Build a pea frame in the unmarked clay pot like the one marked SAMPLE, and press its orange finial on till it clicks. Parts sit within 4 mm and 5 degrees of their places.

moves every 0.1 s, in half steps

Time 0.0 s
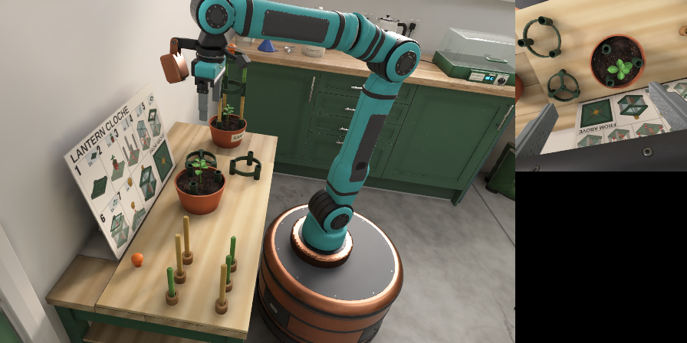C536 R479594446500600500485500401110

R503498501500500500460
R504504488499496503460
R505514466498492507460
R505526441496482514460
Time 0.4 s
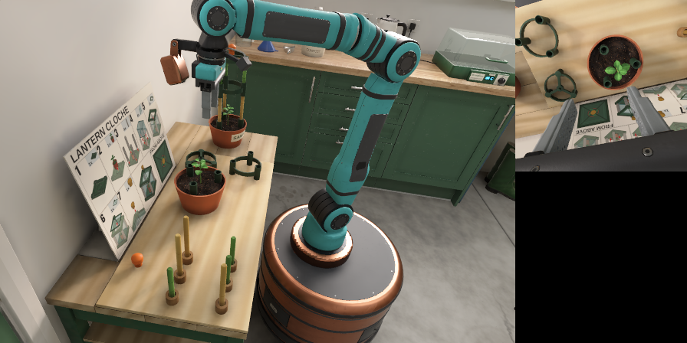C536 R479595443498600500487499401051

R502538419493474522474
R500544407491466529500
R498548403490462531500
R499544405488460534500
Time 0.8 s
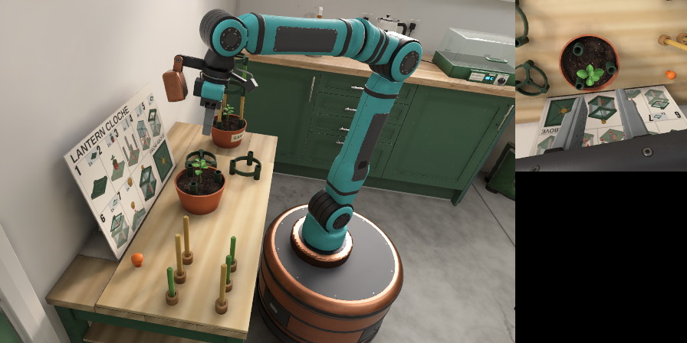C536 R479602429485599494504495400036

R500542409489458536500
R503538410489458536500
R505536410489458536500
R505536410489458536500
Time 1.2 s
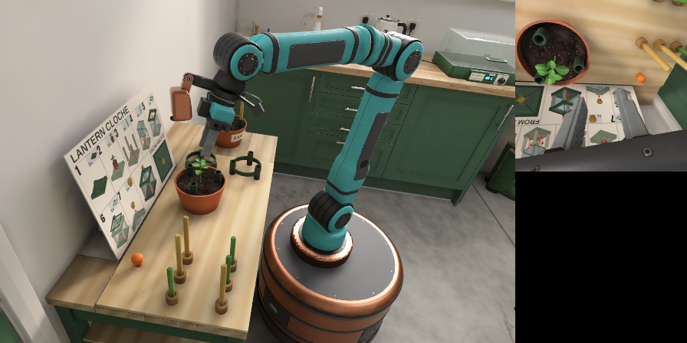C536 R479608415470594484527493404036

R507536409488458534500
R507536409488458534500
R508536406488458534500
R507540403488458534500
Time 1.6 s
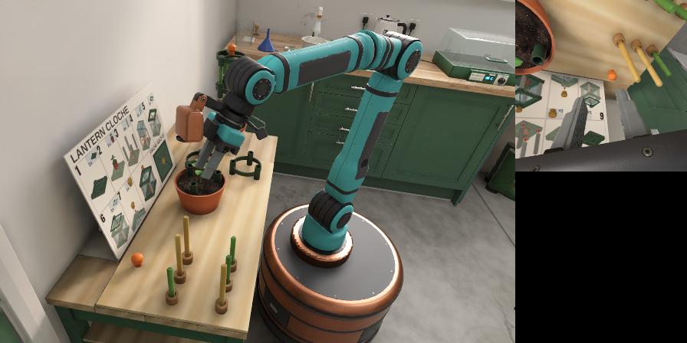C536 R479614401459587472549495413036

R507544398488460534500
R502546406489464529500
R494546422491472522500
R492538448494482515500
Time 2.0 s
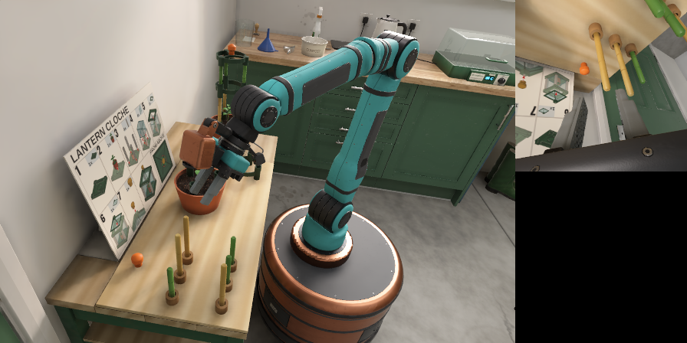C536 R479621387453578459564499423036

R494522470
hold
R501500497
hold
hold
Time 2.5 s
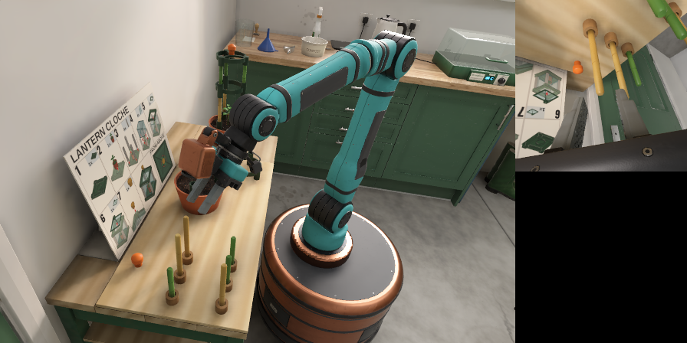C536 R478624385452577458566500425036

hold
hold
R503496501
R503494503
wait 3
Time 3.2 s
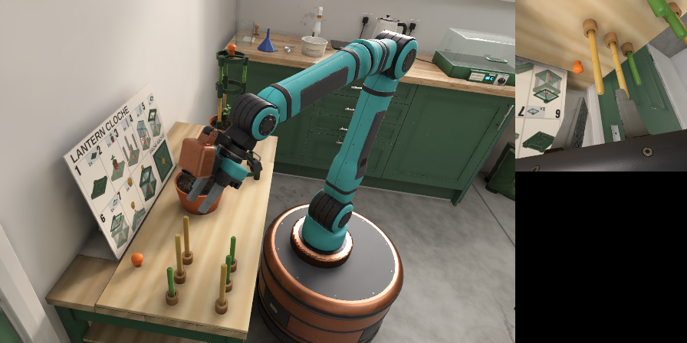C536 R478623385452577458566500425036

R502500499
R494512494
R482526485
R473540478
R468546475
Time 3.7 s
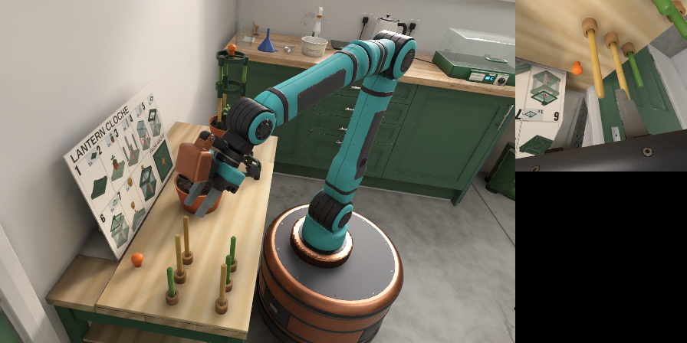C536 R476626383452577458566500425036

R473542476
R479534482
R487524486
R490514491
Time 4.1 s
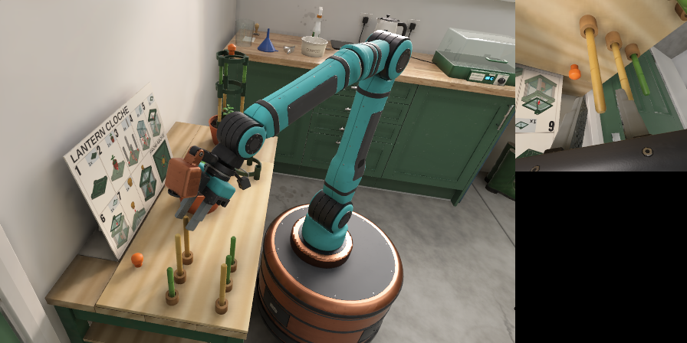C536 R472633380452577458566500425036

R496508495
hold
hold
hold
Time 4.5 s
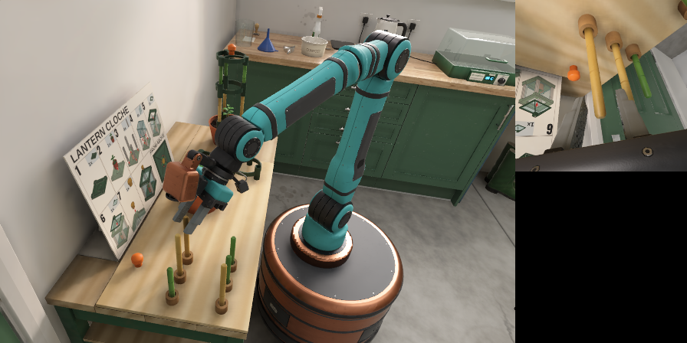C536 R471634379452577458566500425036

R503496501498498501464
hold
hold
R503498501500500500500
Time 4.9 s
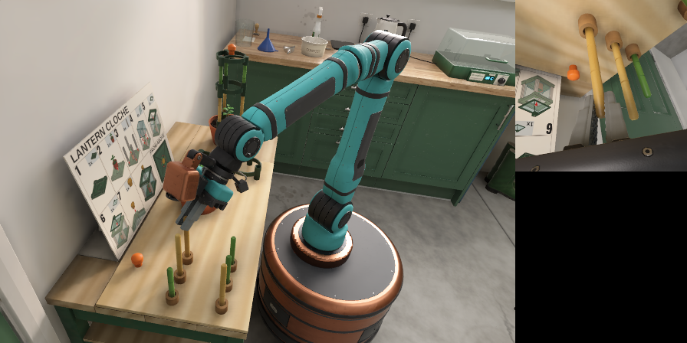C536 R471634379452577457567500426010

hold
hold
hold
R501476502
R501452502
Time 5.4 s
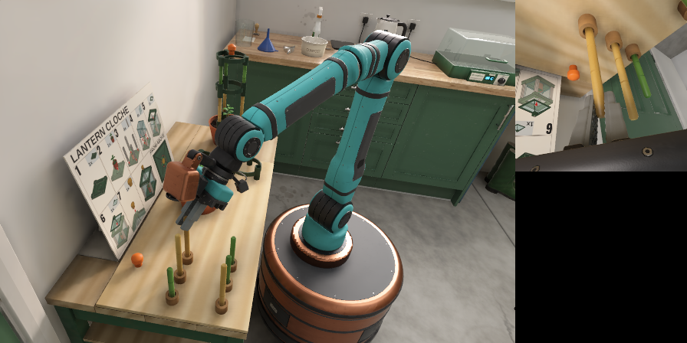C536 R471634379452577457567500426010

R498426507500502500500
R493410515500504500500
R481402536501510502500
R466396560500514500500
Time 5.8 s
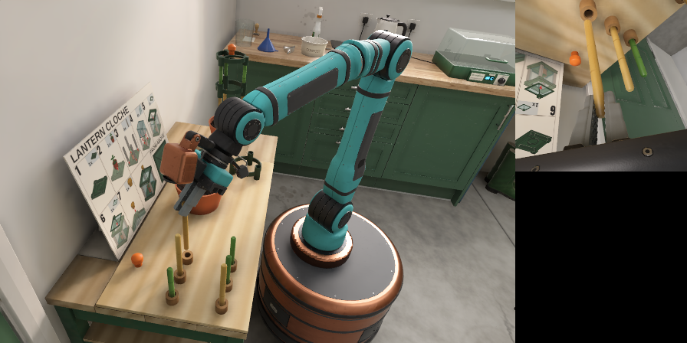C536 R470622380452577458566500424010

R457398585501518502500
R454402605500520500500
R456412617501522502500
R461418626501524502500
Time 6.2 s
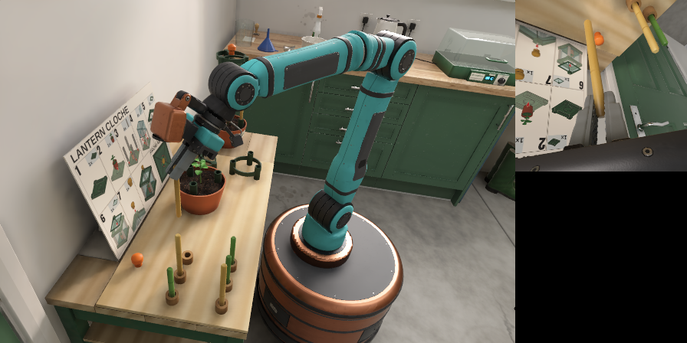C536 R463607394448577463558500419010

R468428634501524502500
R477434641501526502500
R487446646500526500500
R498456649500526500500
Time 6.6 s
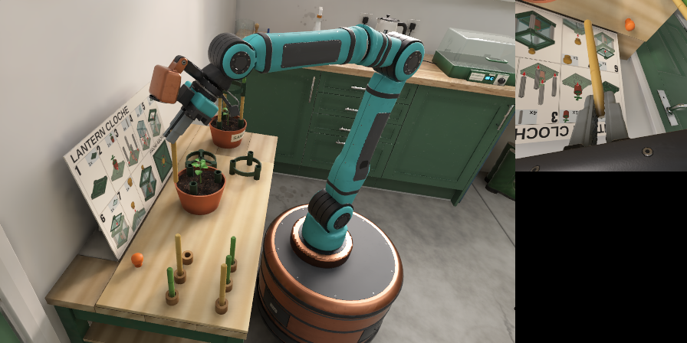C536 R458597415443577470547500412010

R510474647500524500500
R518494638503520501500
R523520617503518501500
R523542591503514501500
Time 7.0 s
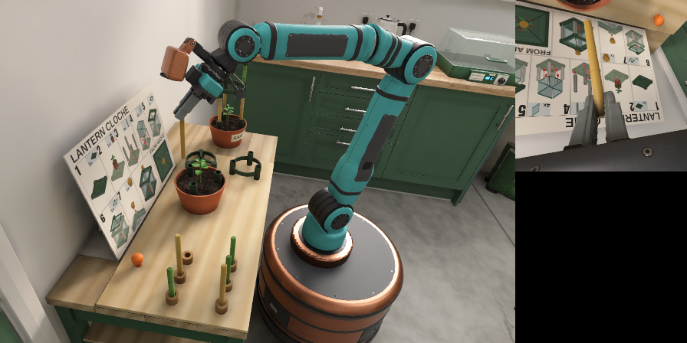C536 R460595436440576476537500407010

R518556559502510499500
R512558534500508500500
R508544516
hold
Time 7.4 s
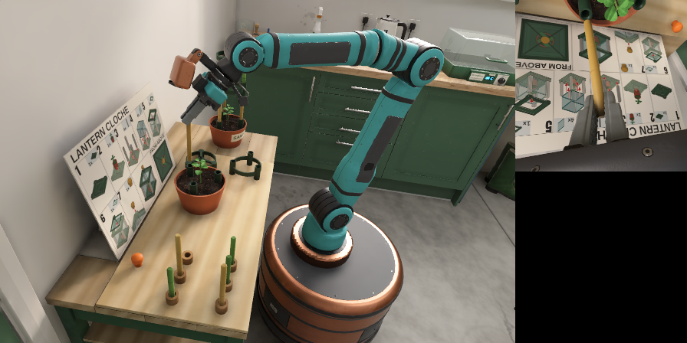C536 R462603444439576479532500405010

hold
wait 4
R502498499
hold
R501498497
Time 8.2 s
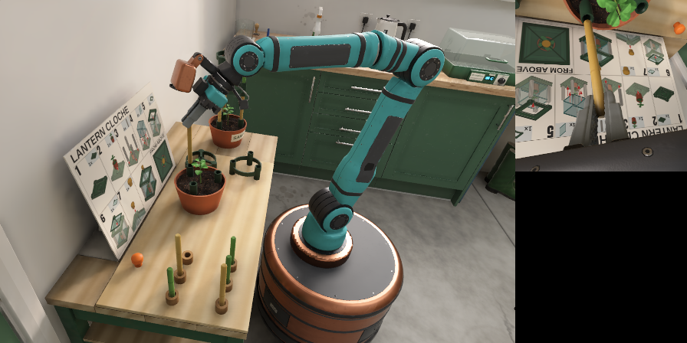C536 R462605444439576479532500405010

hold
R502498499
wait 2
R503500501
R503504501502500499500
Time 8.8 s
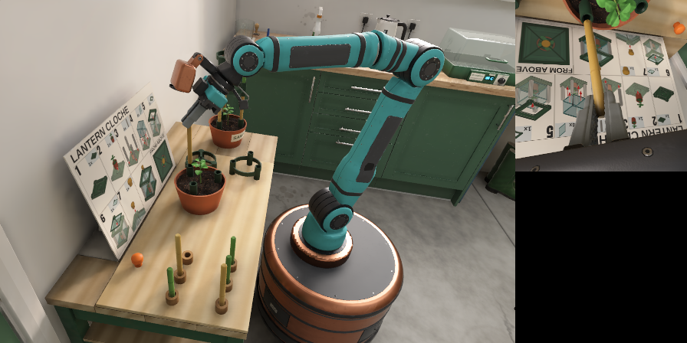C536 R462605444439576479532500405010

R503510501
R502512499
R502514499
R502514499
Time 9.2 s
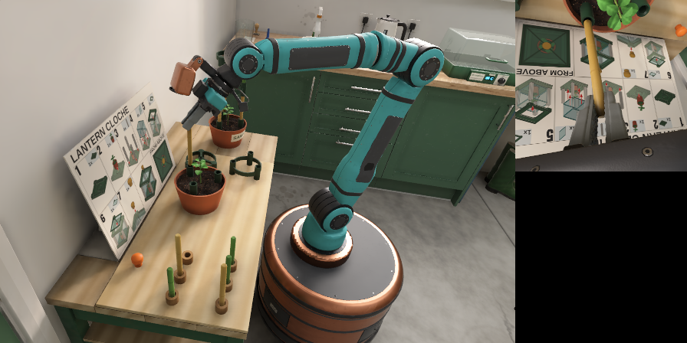C536 R462607444439577480532500405010

R503514501
R503514501
R503514501
R503514501
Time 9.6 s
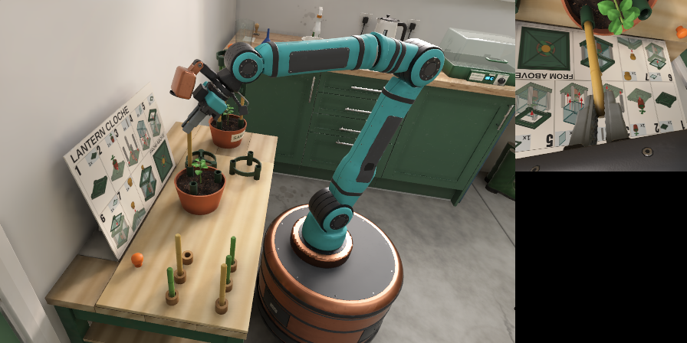C536 R462609444439576480532500405010

R503514501
R503514501
R503514501
R502514499
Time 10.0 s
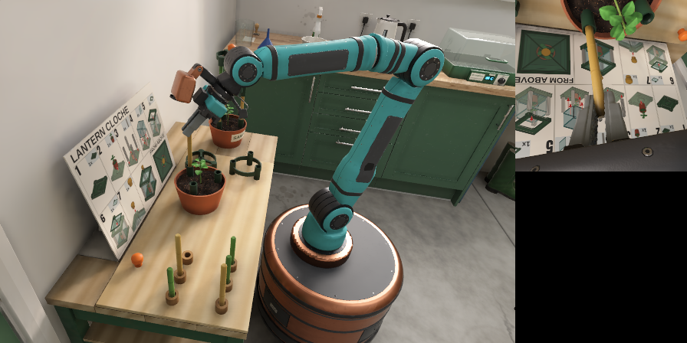C536 R462612444439577480532500405010

R502514499
R502514499
R503514501
R503510501
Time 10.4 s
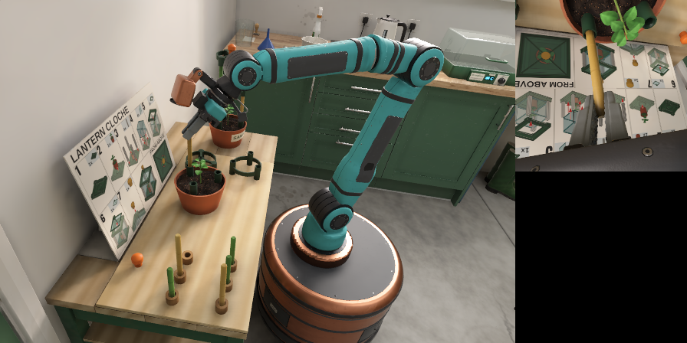C536 R462614444439577480532500405010

hold
hold
R503502501499500498522
hold
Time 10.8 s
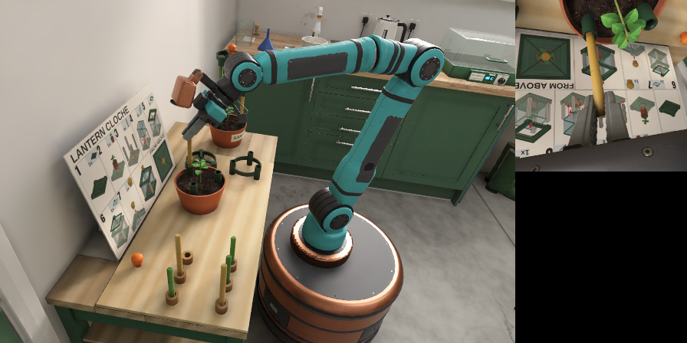C536 R462615444439577480532500405021

R502500499
hold
hold
R511486502
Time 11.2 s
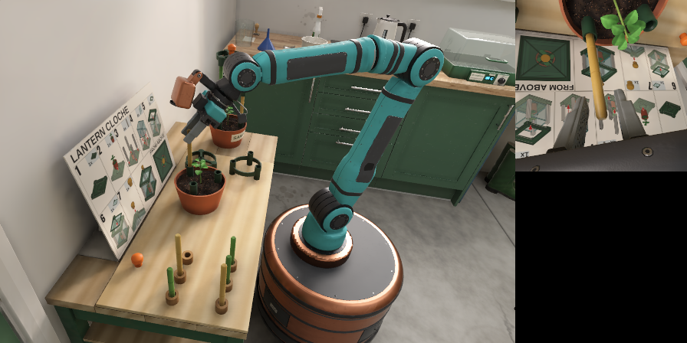C536 R462615444440577480532500405032

R523472507
R535458509
R540452505
R540458488501496502500
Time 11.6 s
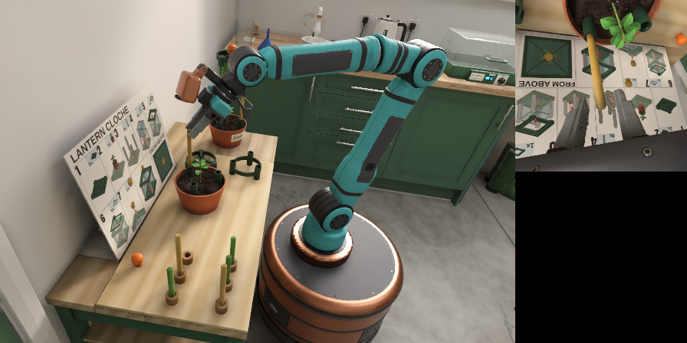C536 R466611445440577480532500405032

R540466463501492502504
R537480428500488500500
R537490398500484500500
R533502374500480500500
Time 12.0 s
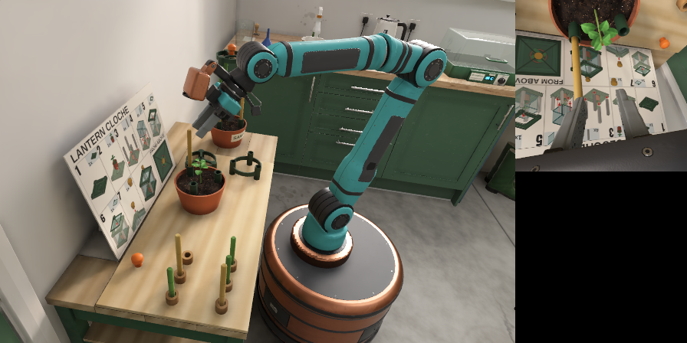C536 R471607437440577477536500407036

R533510362500476500500
R528518355498472501500
R525522352498470501500
R521526353498470501500
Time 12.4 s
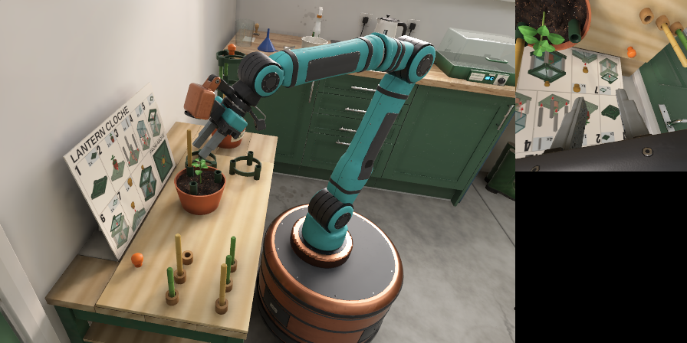C536 R476609415444577470548501412036

R519528352498470501500
R515532353498470501500
R513536354498470501500
R509540359498474501500
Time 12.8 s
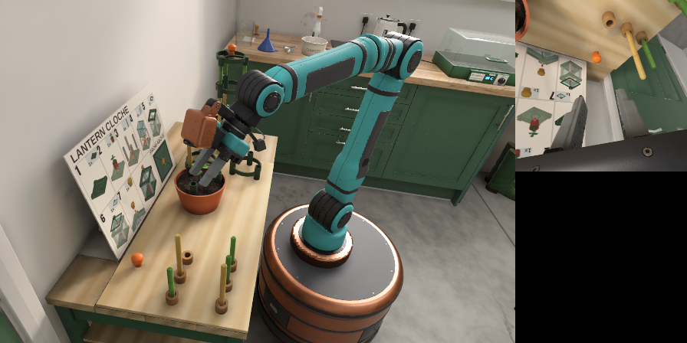C536 R478614393449576461561501421036

R504544370499476498500
R496546391499482498500
R491544419497486499500
R491532450498492501500
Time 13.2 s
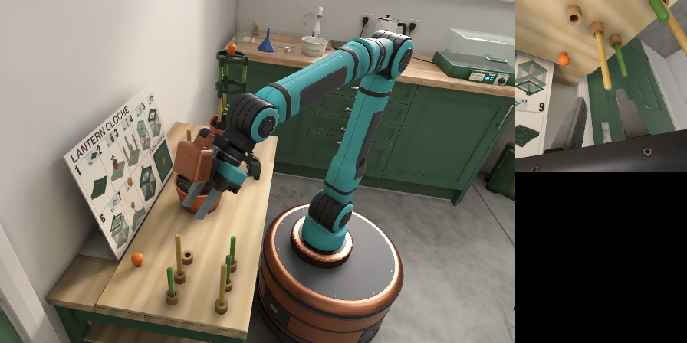C536 R478621375454577456569500428036

R494518477
hold
hold
hold
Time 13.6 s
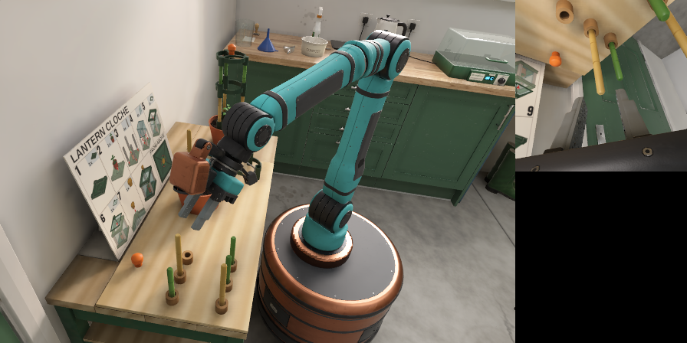C536 R477623372454576455570500429036

R493512492
R481526483
R472542474
R469548471
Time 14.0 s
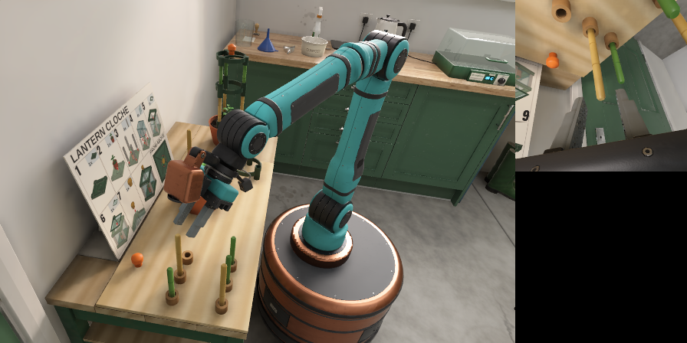C536 R474628369454576455570500429036

R474542475
R480534479
R487522486
R492514490
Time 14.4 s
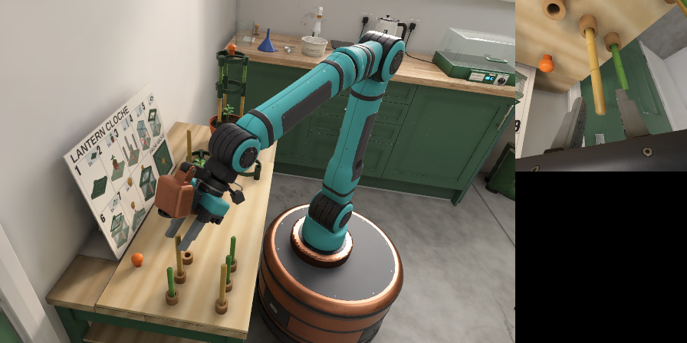C536 R470633366454576455570500429036

R496508495
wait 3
R503498501500500500464
hold
hold
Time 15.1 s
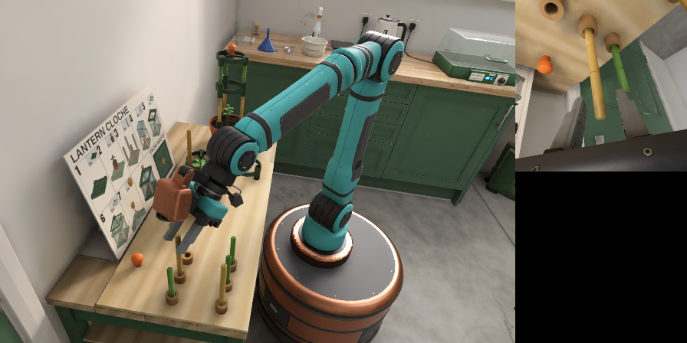C536 R470634365454577455570500429036

hold
hold
hold
hold
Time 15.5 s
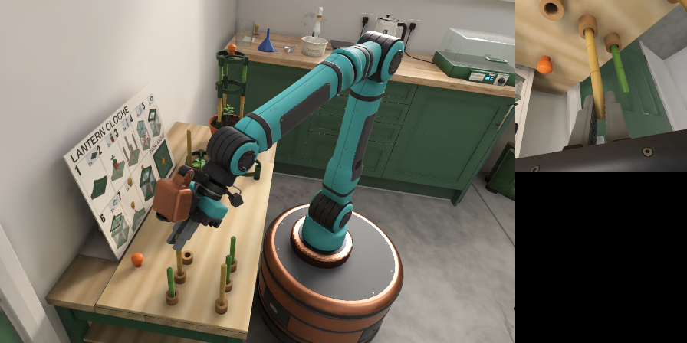C536 R470634365454577455570500429011

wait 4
R501496502
R501496504
hold
hold
hold
R503496501
hold
hold
R503472501
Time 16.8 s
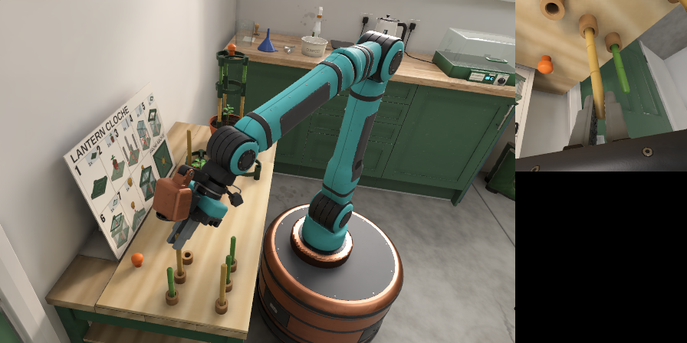C536 R470634365454577455570500429011

R501448504
R501420510498502501500
R502406523498506501500
R501398552500510500500
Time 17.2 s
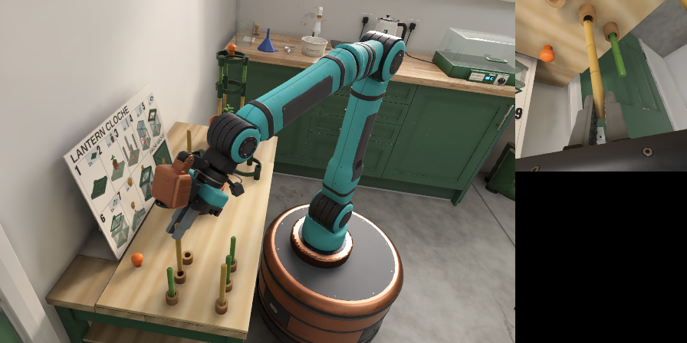C536 R470625366454576455570500428011

R499398583500514500500
R497406615500520500500
R498418634500522500500
R498432647500524500500
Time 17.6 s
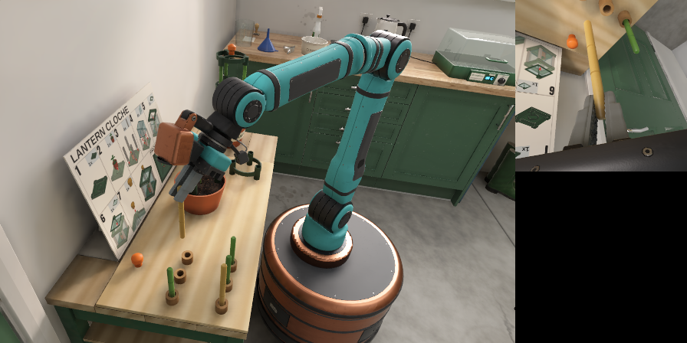C536 R469611381450576459563499423011

R498444653502524499500
R500456659502526499500
R500466659502524499500
R498480649501522502500
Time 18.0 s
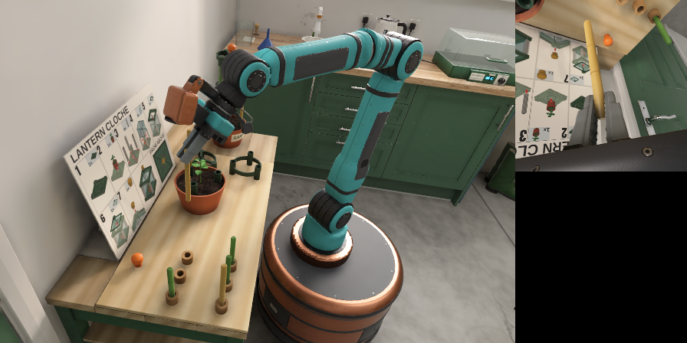C536 R468603404446577465553499415011

R499492632501518502500
R500508597
R501518563502508499500
R502518531
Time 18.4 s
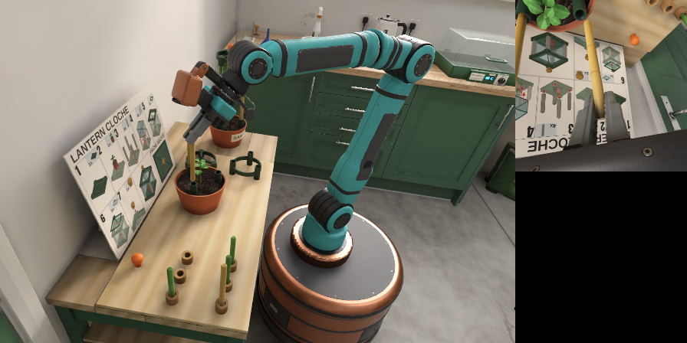C536 R468603421443576469546499411011

hold
R501504504
R503500501
hold
hold
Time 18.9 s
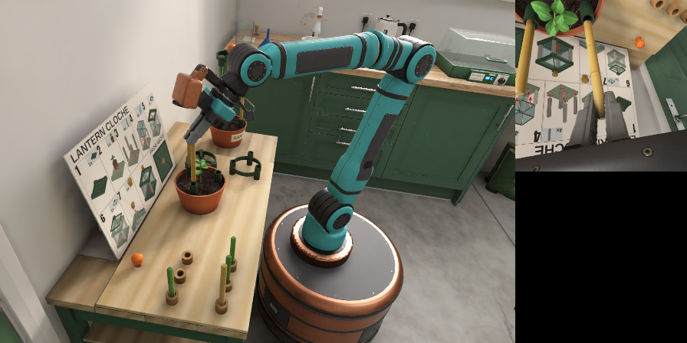C536 R468605423443577471546500411011

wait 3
R502498499
hold
hold
R502500499
R502504499
R502508499
R502512499
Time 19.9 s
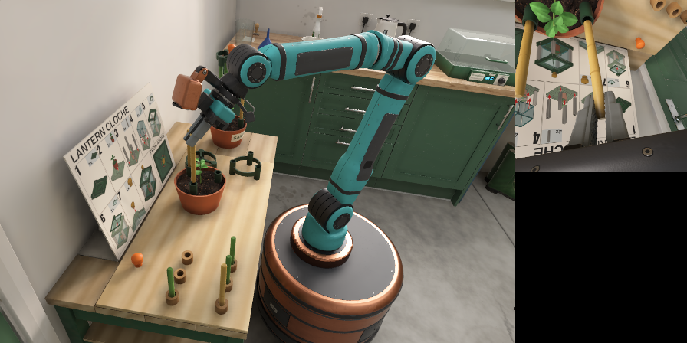C536 R468606423443577470546500411011

R504512499
R504514499
R503514501
R503514501
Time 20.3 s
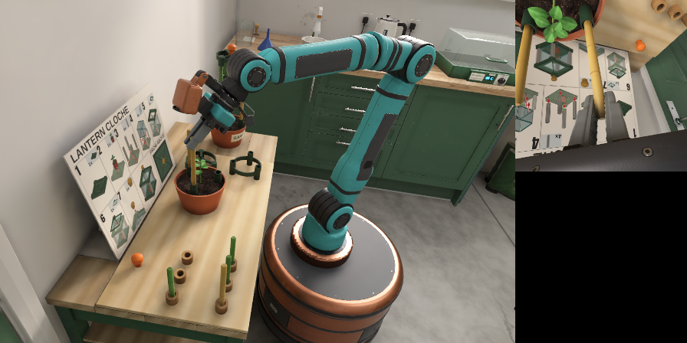C536 R468608422443577471546500411011

R503514501
R503514501
R503514501
R503514501
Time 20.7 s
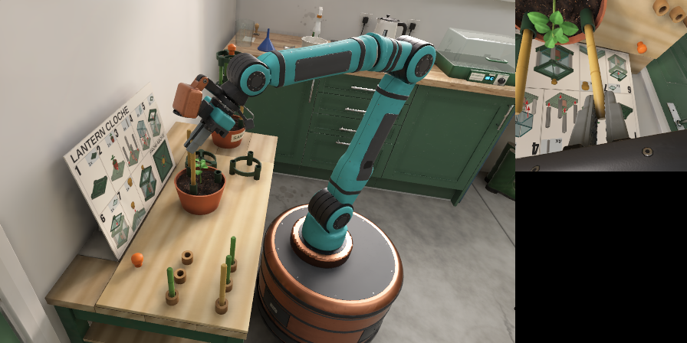C536 R468611423443577470546500411011

R502514499
R502514499
R502514499
R503514501
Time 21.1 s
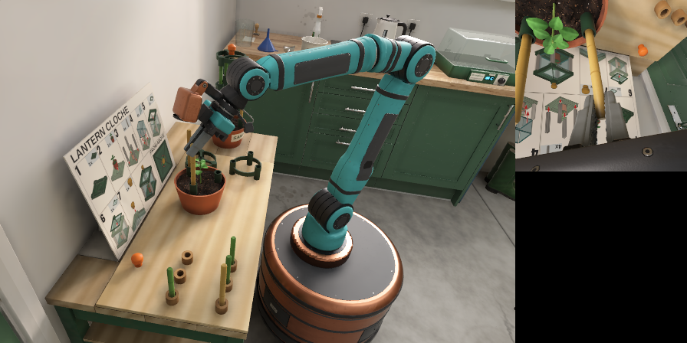C536 R468613422443577471546500411011

R503514501
R503510501
hold
hold
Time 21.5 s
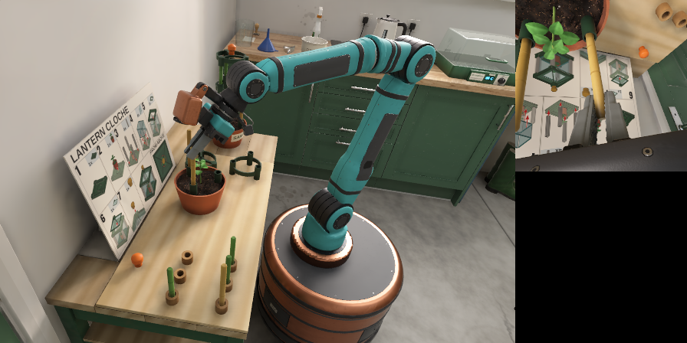C536 R468615423443577470546500411011

hold
hold
R502500499500500500521
hold
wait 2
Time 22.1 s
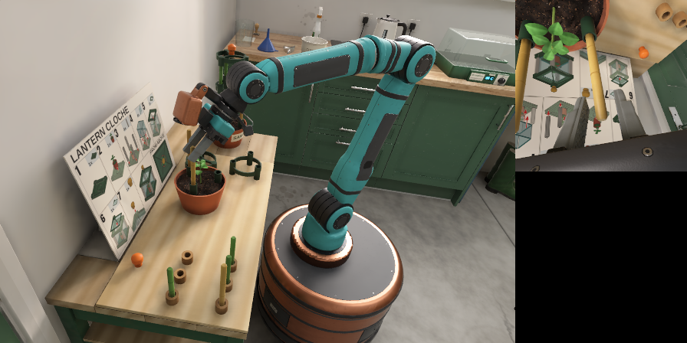C536 R468615422443577470546500411032

R505494502
R515480507
R527466512
R536456513
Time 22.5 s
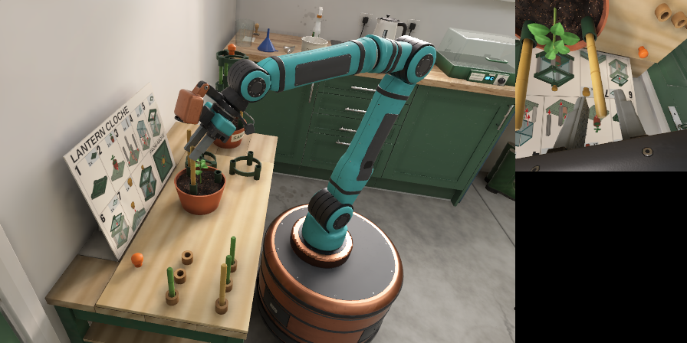C536 R469614423443577470546500411032

R542454506500498500500
R545460484500494500500
R551470457500490500504
R556484423500484500500
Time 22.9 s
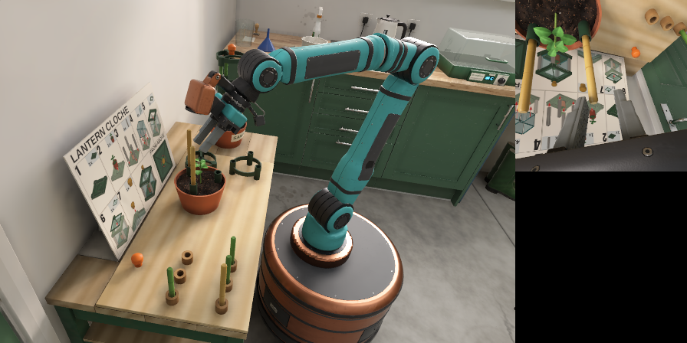C536 R476608422444577469547500412035

R562496398500480500500
R564508378500476500500
R564514368500472500500
R563518364500470500500
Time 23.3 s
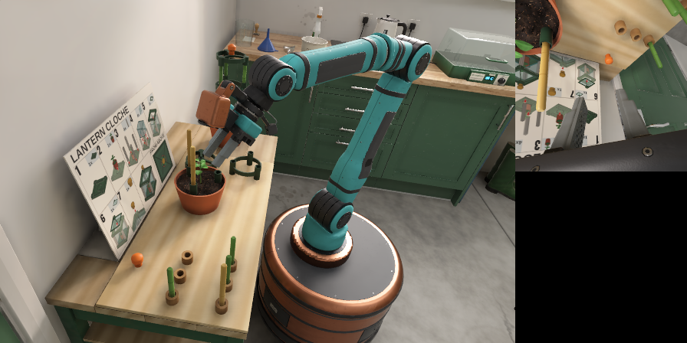C536 R485608405447577464557500418036

R560522363500468500500
R558526361499468498500
R555528360499468498500
R554532361499470498500
